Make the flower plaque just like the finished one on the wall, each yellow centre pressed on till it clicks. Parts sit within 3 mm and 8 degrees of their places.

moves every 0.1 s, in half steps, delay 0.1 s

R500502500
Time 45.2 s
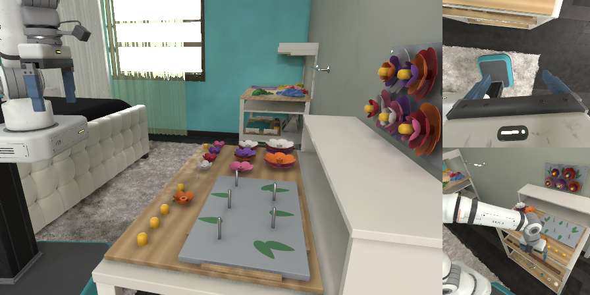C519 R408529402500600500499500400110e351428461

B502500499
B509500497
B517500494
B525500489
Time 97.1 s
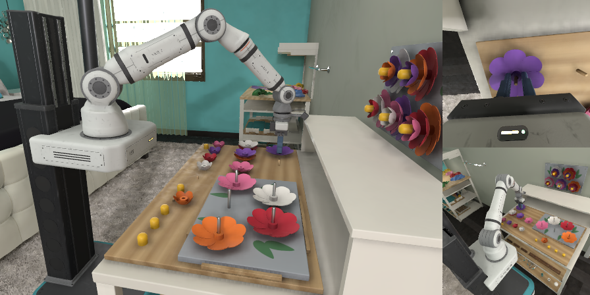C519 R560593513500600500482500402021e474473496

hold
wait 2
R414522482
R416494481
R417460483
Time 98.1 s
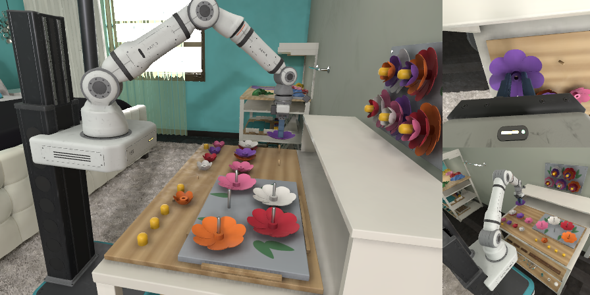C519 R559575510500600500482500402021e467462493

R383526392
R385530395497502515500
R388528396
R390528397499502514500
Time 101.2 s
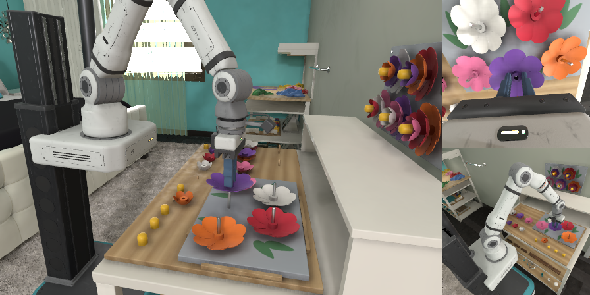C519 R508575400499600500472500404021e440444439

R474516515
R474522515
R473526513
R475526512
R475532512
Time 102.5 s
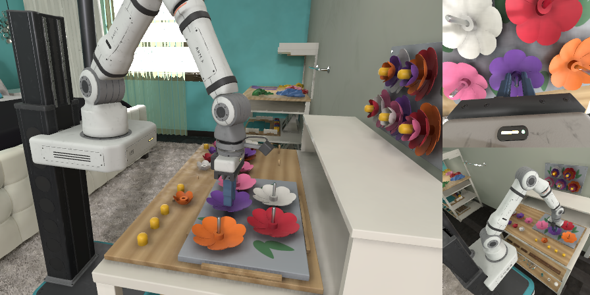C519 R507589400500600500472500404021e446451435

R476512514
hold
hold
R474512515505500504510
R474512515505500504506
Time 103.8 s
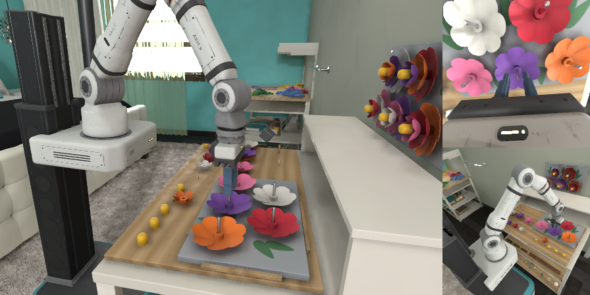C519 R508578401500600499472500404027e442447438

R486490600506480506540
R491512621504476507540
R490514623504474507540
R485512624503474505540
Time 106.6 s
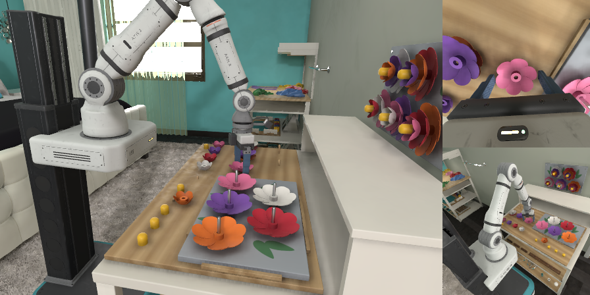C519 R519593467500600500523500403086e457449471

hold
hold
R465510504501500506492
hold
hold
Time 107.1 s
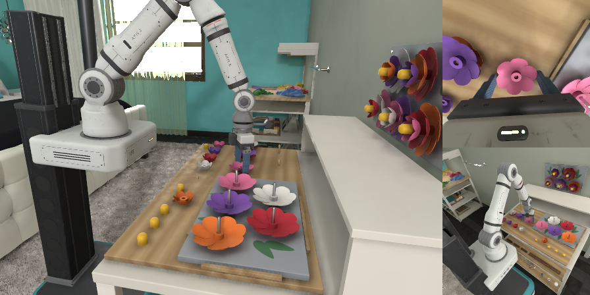C519 R519593467500600500523500403083e457449471

R464492502
R464468502
R464438502
R463424496
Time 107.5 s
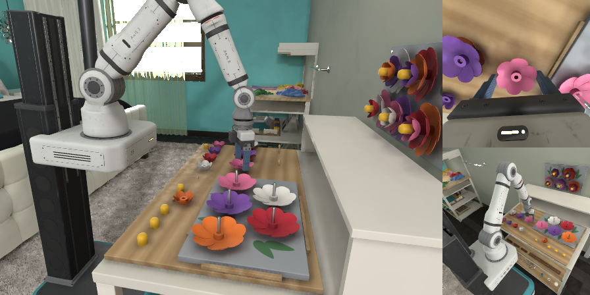C519 R519588467500600500523500403083e454446471

R458432467500498507500
R452452436500494507500
R449476414502490508500
R448492405502486508500
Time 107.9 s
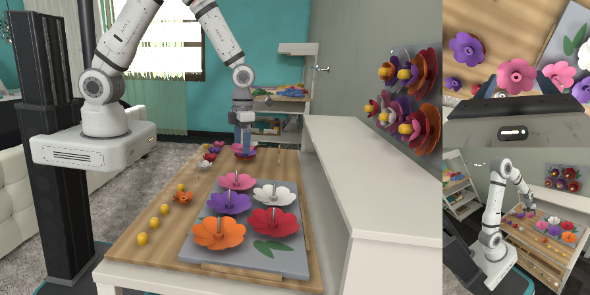C519 R518572460501600500525500403083e442438469

R449504403501484506500
R450508404501484506500
R451512406501486506500
R453514405503484505500
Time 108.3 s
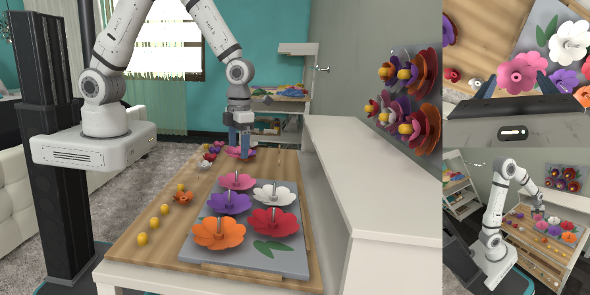C519 R514569438500600500535500406083e438437459

R454514407503480505500
R456516408503480505500
R457520409503486505500
R459524415502492503500
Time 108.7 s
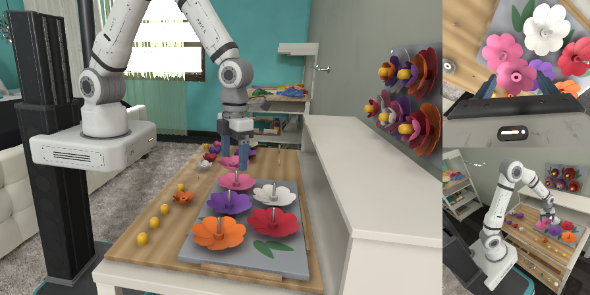C519 R510570416500600501547501412083e437439449

R463532440
R469536470
R475528493
hold
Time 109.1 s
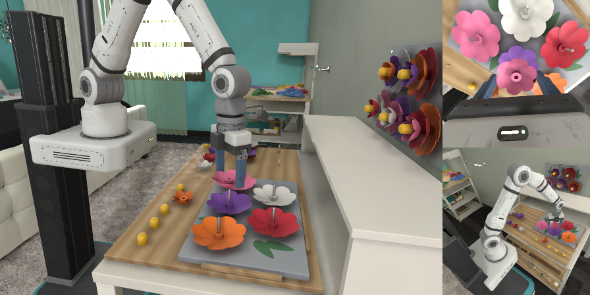C519 R507574401500600500550500414083e439443440

hold
R476512514
hold
hold
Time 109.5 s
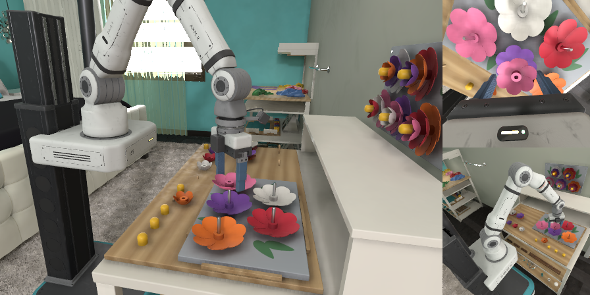C519 R507574400500600499550499414083e439444440

R476516514
R476522514
R476524514
R473526513
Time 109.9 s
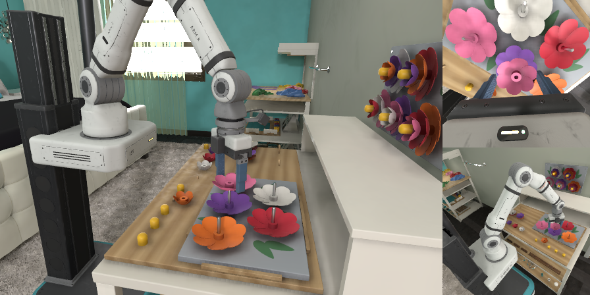C519 R507576400500600499550500414083e440444439

R473532513
R475538512
R476542514
R476542514
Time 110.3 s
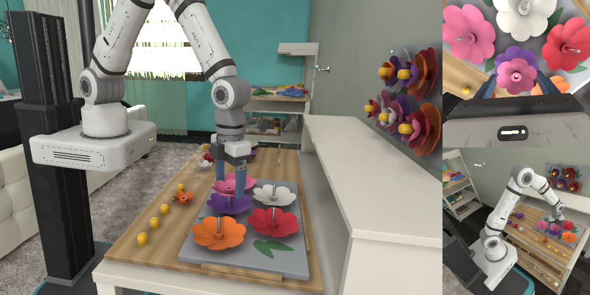C519 R507580400500600500550500414083e442446438

R475536512
R475530512
hold
R476514514
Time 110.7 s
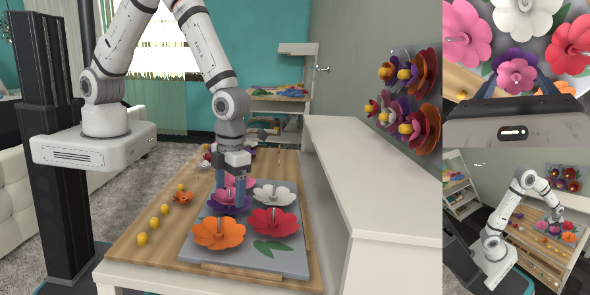C519 R507585400500600500550500414083e445449436

hold
hold
R475512512505500504510
R475512512505500504508
hold
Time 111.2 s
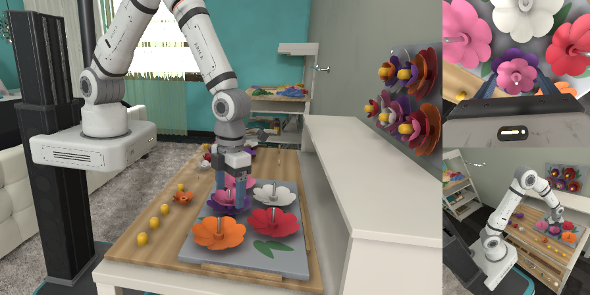C519 R507586400500600500550500414083e445449436

hold
R474508515
R474492515
R474472515
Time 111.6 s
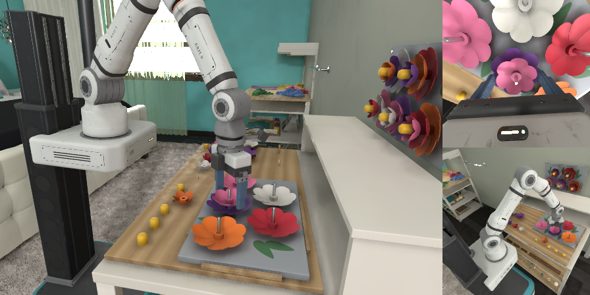C519 R507585400500600500550500414091e445449436

R479456535
R481452564505502504503
R485466591505510504500
R488488608504522507500
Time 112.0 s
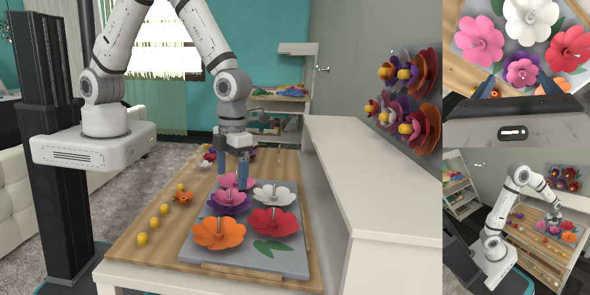C519 R509574407500600499549499413093e440443442

R490504616504528507500
R490510619504530507500
R486512621503528505500
R485512619503526505500
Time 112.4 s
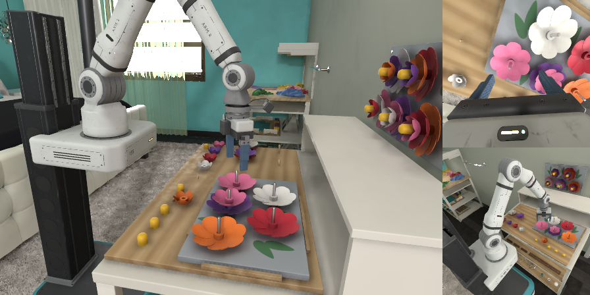C519 R513572429500600499530500405094e439439453

R487512618504524507500
R486512616502524508500
R488514615501524506500
R487514614501524506500
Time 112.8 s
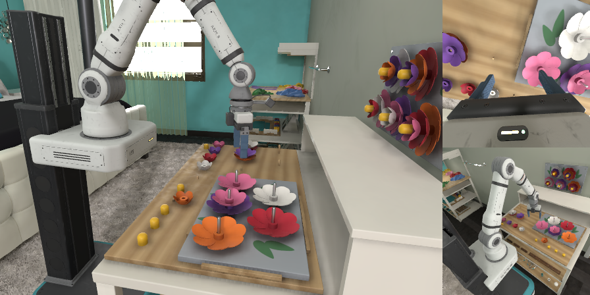C519 R517572453500600499513499401094e441438464

R485514603501528506500
R484514590500534507500
R483518583500532507500
R483524583500526507500
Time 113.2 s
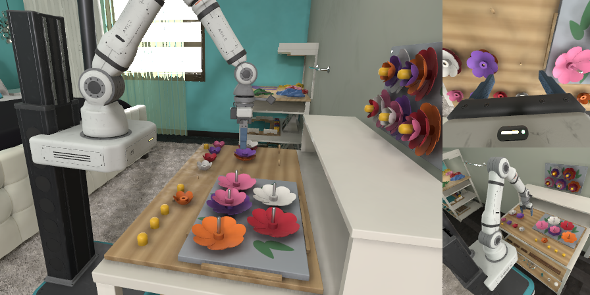C519 R520572473500600499491499400094e443439474

R483536588501516506500
R484550590
R482560566499502505500
R477560532
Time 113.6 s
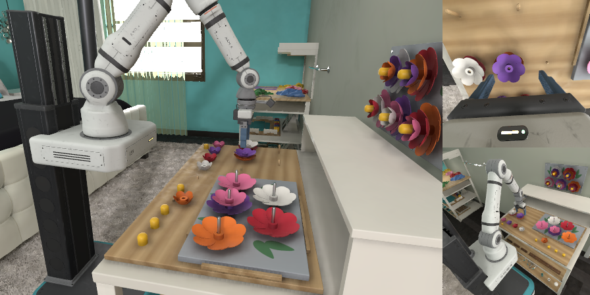C519 R523578492500600500482500402094e448443483

R470544508
hold
hold
R468510497
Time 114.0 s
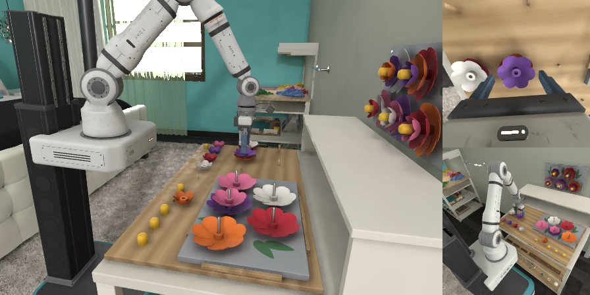C519 R524584495500600500481500402094e453447486

hold
R468512497
hold
R467512496
R467512496
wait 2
R466522497
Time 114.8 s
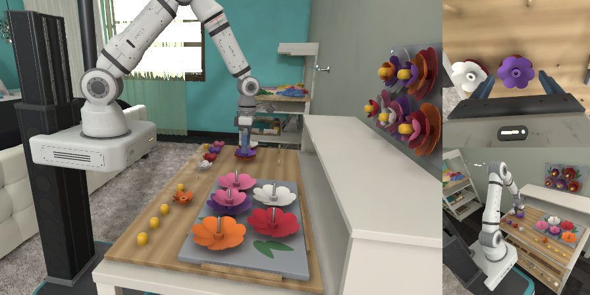C519 R524584494500600500481500402094e453447486

R466532497
R467538496
R468534497
R467524498
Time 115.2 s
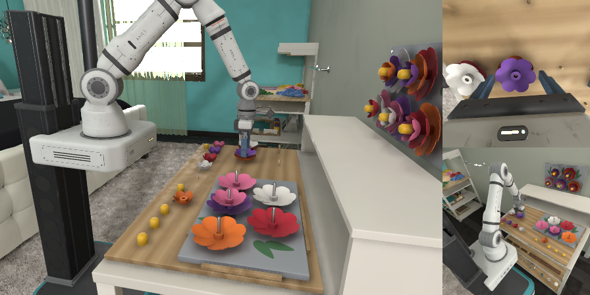C519 R524588494500600500481500402094e455449486

R467516498
hold
R468512497499500505482
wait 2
R466510497
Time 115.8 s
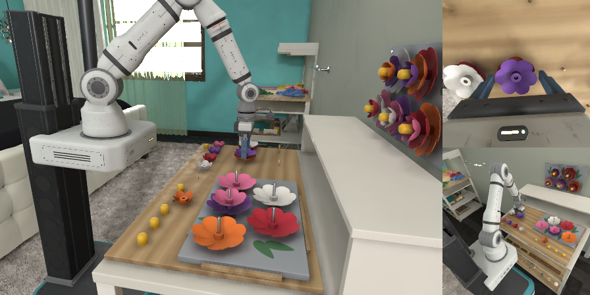C519 R524589494500600500481500402094e456450486

hold
hold
hold
hold
hold
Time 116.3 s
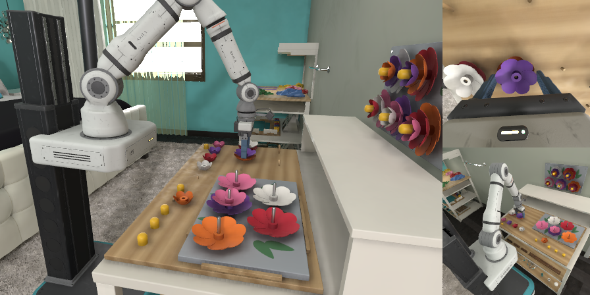C519 R524589494500600500481500402084e456449486

R467512496497500506491
hold
R467512498
hold
hold
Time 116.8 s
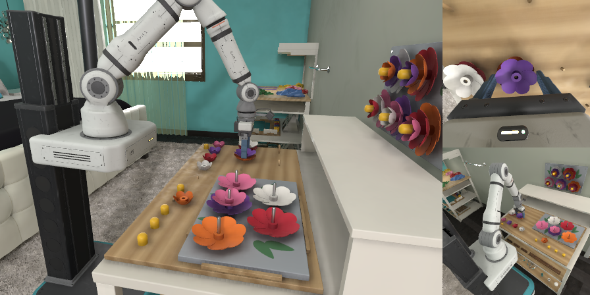C519 R524589494500600500481500402083e456449486

hold
R467492496
R467468496
R467442491
R467434479
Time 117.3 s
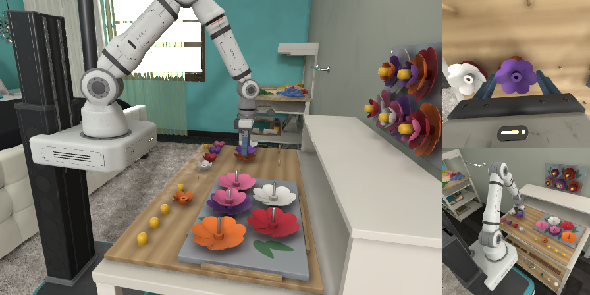C519 R524585494500600500481500402083e454447486

R469456446500498507500
R473488412501496509500
R475508397499494510500
R475514397499494510500
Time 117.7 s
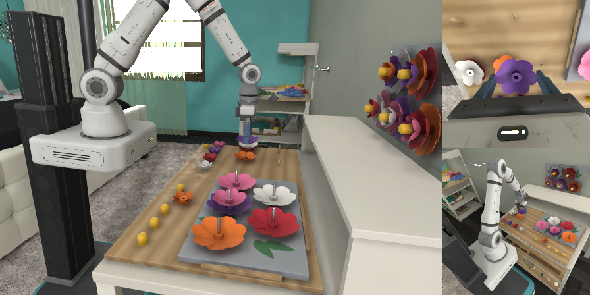C519 R526573484500600501483501401083e447441480

R472516399
R471518397501498509500
R472520399501496509500
R469522402501496511500
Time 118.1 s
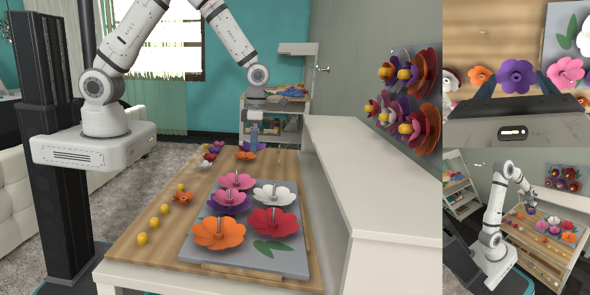C519 R529572461500600500486500401083e448442469

R467522406501496511500
R466524409503494510500
R464526410503494510500
R464530412504494511500
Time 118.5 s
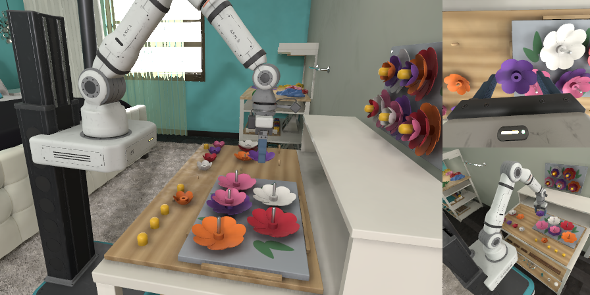C519 R532572439500600501490501401083e451446458

R461530416504494511500
R459534424
R456538447
R450544473507500512500
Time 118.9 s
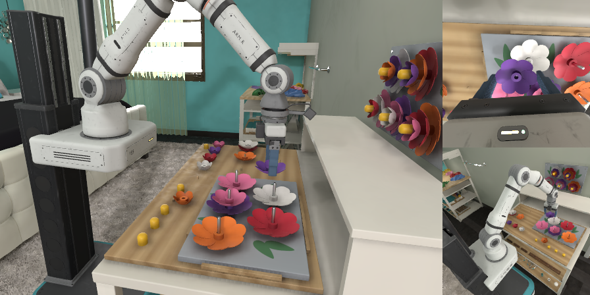C519 R536573417500600500493500400083e453451448

R445542501
hold
R441532527505500513500
R441532527
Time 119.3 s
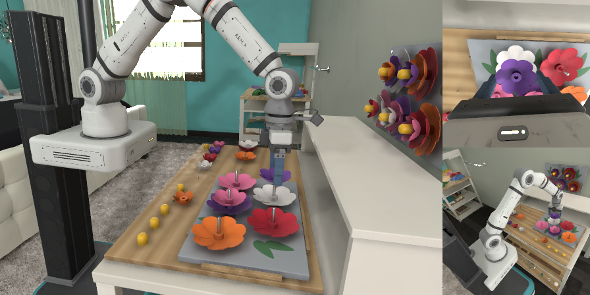C519 R537574410500600500493500400083e454454444

hold
hold
R439538526
R439544526
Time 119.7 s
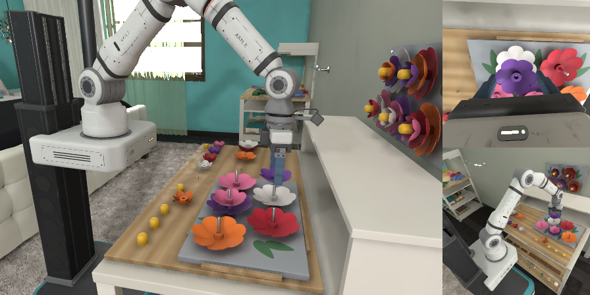C519 R537574410500600500493500400083e455454444

R439548526
R439550526508500514500
R439556526
R439562526
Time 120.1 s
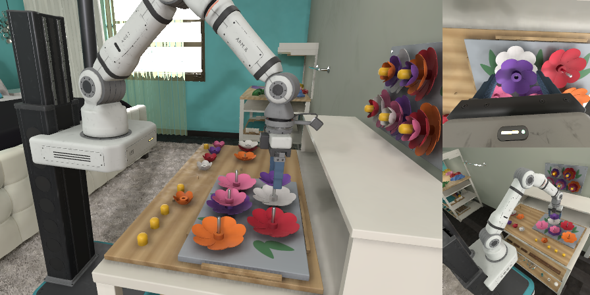C519 R537577410500600500493500400083e456455443

R437566527
R437564527
R437558527
R437552527
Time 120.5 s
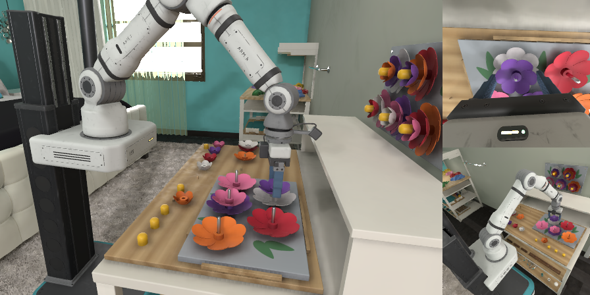C519 R537584410500600500493500400083e458458442

hold
hold
hold
R437534527
hold
hold
R435534528
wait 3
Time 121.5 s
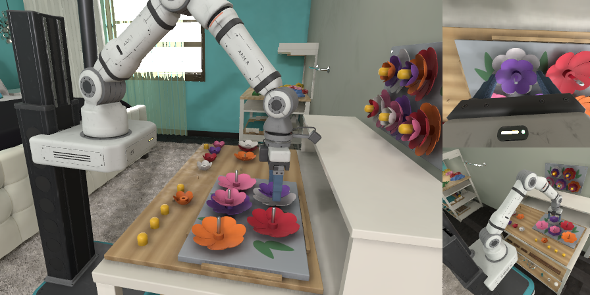C519 R537585410500600500493500400083e459459442

R437534527508500514510
R437534527508500514508
hold
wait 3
R437524527
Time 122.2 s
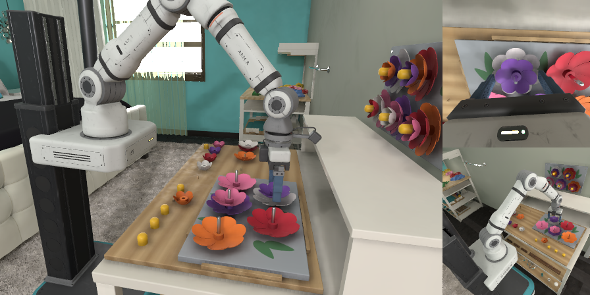C519 R537585410500600500493500400091e459459442

R437506527
R435488544
R433480573505500513500
R430486600505500513503
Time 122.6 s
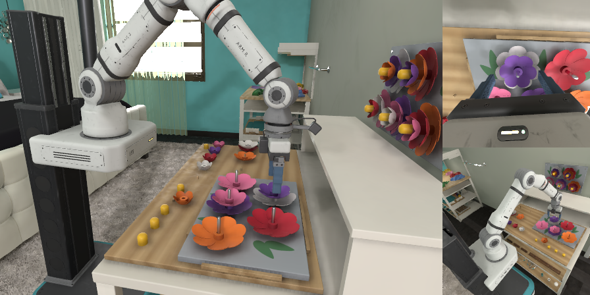C519 R537579412500600500493500400091e457456443

R428498612505502513500
R430512616504506511500
R431518618504506511500
R433522617502506512500
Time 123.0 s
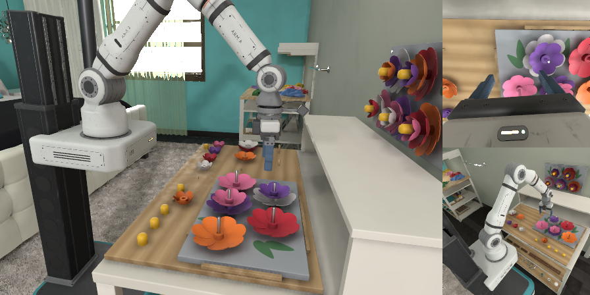C519 R534573432501600500491500400094e452447454

R436522613502506512500
R435522611
R436520610503504510500
R440520608501506509500
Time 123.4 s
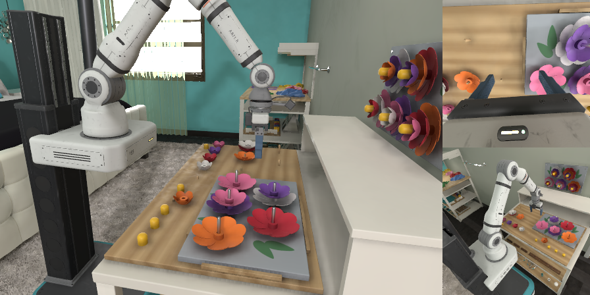C519 R530573454500600500487500401094e449444465

R442520607501506509500
R444522603501506509500
R446526602500506507500
R449536596
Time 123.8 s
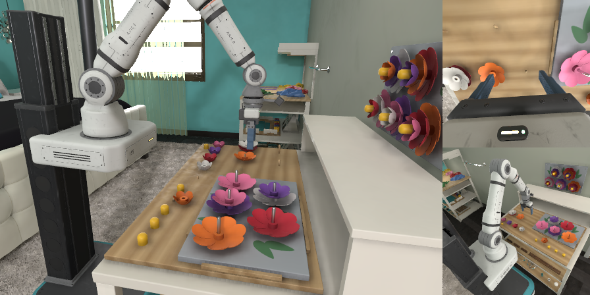C519 R527573476500600500483500402094e448442475

R452550590
R457558566
R464560537
R466546513
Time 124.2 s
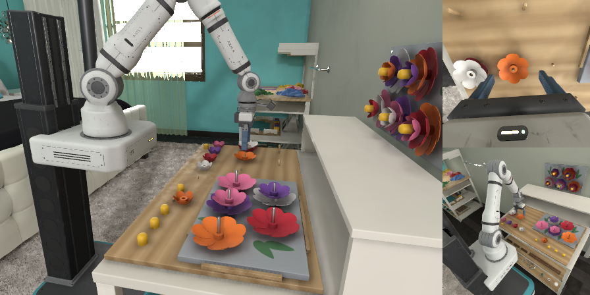C519 R524582494500600500482500402094e451445485

R468528500
hold
hold
hold
hold
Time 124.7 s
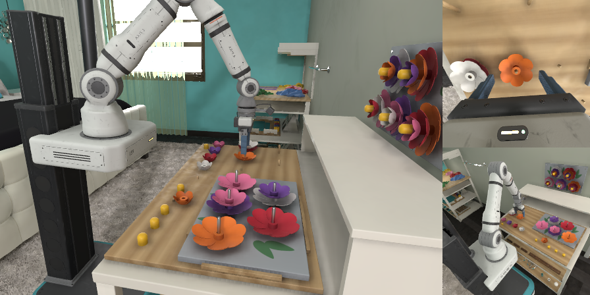C519 R524585495500600500482500402094e454447486

R468526497
R468542497
R467550496
R467544496
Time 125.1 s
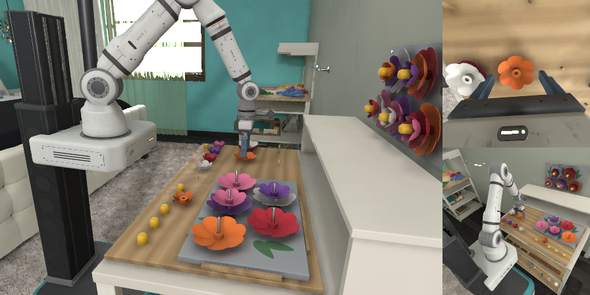C519 R524589495500600500482500402094e456449486

R466532497
hold
hold
R468510497499500505482
hold
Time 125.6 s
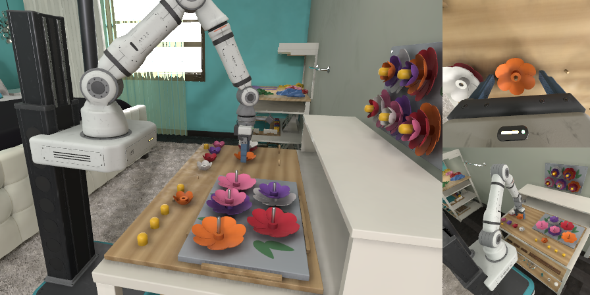C519 R524593494500600500482500402094e459452487

hold
hold
hold
hold
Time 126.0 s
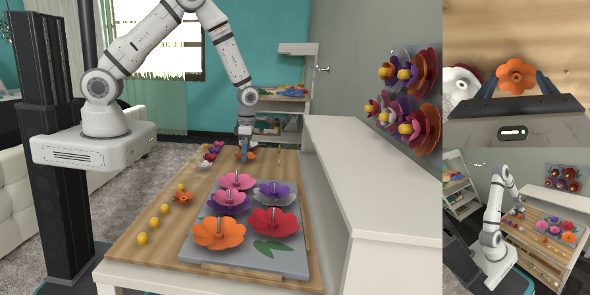C519 R524593494500600501482501402080e459452487

hold
R466510497497500506495
hold
hold
hold
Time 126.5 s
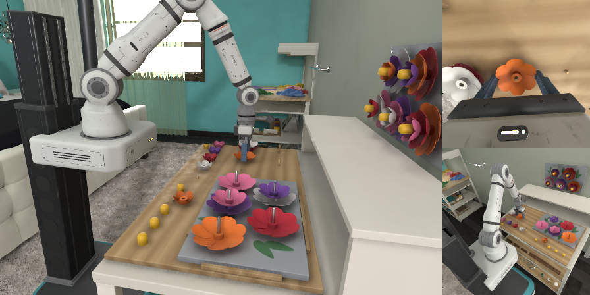C519 R524593494500600500482500402080e459451487

R467488498
R467462498
R465430495
R464418486
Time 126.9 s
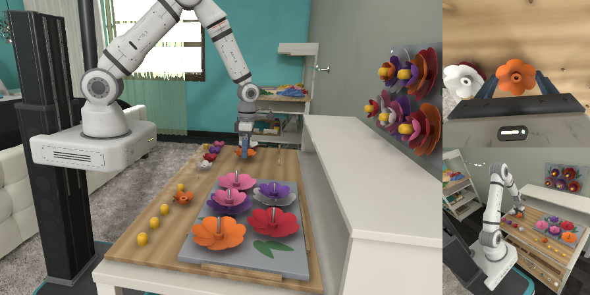C519 R524588495500600500482500402080e455449486

R467442450
R467478410498502508500
R468504387501502509500
R467510385501502509500
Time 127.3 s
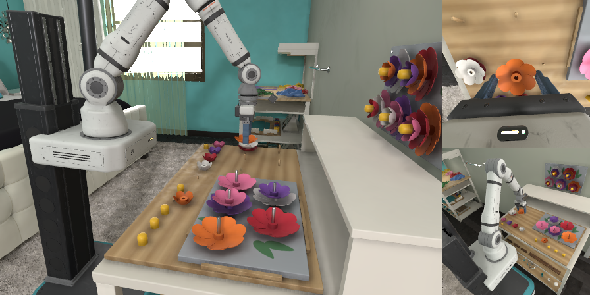C519 R525573485500600500482500402080e446441480

R466514388
R465516391
R463518392501502509500
R463518395
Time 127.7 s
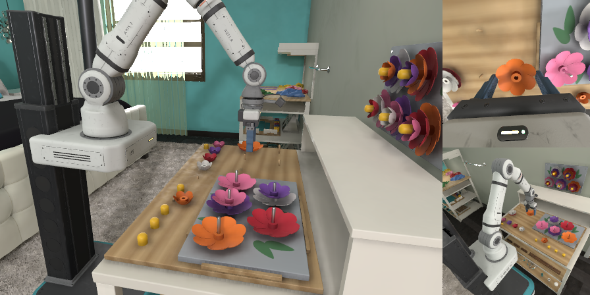C519 R526572460500600500481500402080e446441469

R463520395
R464522396
R463522399503502510500
R462524402
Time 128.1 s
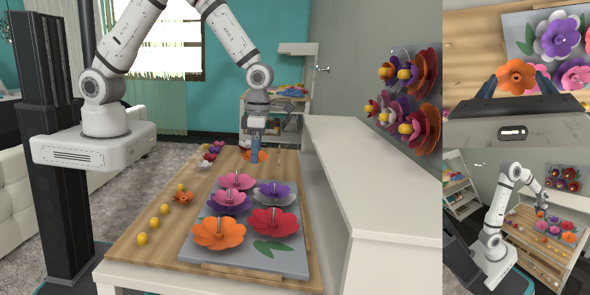C519 R528572436500600500480500402080e448444457

R461526405
R459528408506500510500
R457530409506502510500
R455534413509502511500
